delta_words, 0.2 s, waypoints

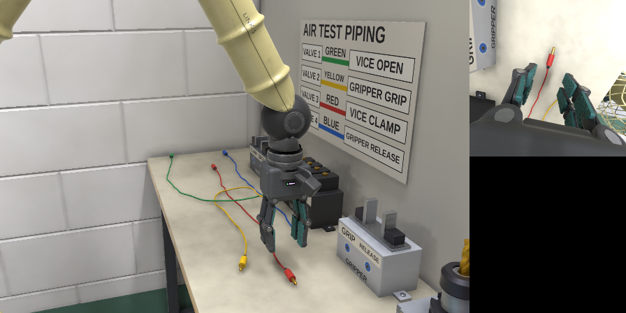R 87 402 727, 0 100 0, -96 0 -27, 50. Base. Camera 479, 0 32 95, 100 1 0

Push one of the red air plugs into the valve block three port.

R down 2 near 4 ccw 1 B500500500
